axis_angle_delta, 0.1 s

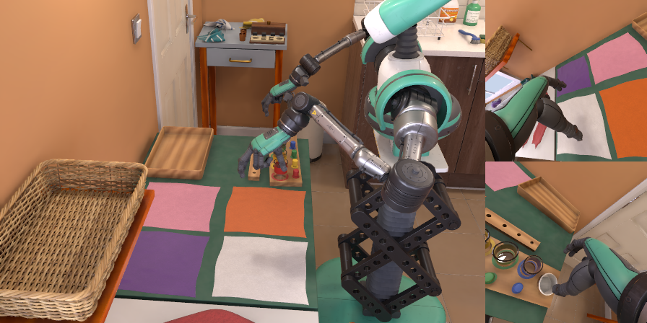R 406 -295 921, 1 -1 -100, 100 1 1, 75, tips 15 2 124, 24 91 125, 7 92 125, -10 41 66, -21 39 59. L 426 305 1035, 0 0 -100, -95 -30 0, 96, tips 15 12 123, 23 -106 124, 6 -106 125, -10 -40 71, -22 -39 65. Base. Camera 362 1499 1782, 9 -85 -52, -99 -10 1

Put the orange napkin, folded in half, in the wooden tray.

right thumb: 0.0 0.1 0.0; index: 0.0 0.0 0.0; middle: 0.0 0.0 0.0; little: -0.1 0.0 -0.1
left position: 0.0 0.0 0.0; thumb: 0.0 0.0 0.0; index: 0.1 0.2 0.1; middle: 0.0 0.0 0.0; ring: 0.0 -0.1 -0.5; little: 0.1 0.0 -0.4
base: 0.0 0.0 0.0
